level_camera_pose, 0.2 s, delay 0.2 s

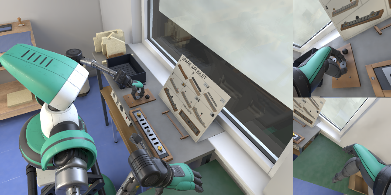R 84 648 332, 0 100 0, 92 0 39, 96, tips 15 -12 123, 21 106 124, 4 106 125, -13 107 122, -28 104 102. L -51 945 1066, 1 100 1, -77 1 -64, 20, tips 15 -28 124, 23 -62 125, 6 -63 125, -10 -40 61, -21 -40 55. Base. Camera 981, 0 67 75, 100 0 0
R521662333500600500592500539096t500500500i500500500m500500500r500500500l500500500 L487736516501600501423501436020t500500500i500500500m500500500r500500500l500500500 B500500500

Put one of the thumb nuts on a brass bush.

L490723505501600501423501436005t501491498i500504499m500506498r500500497l500500498
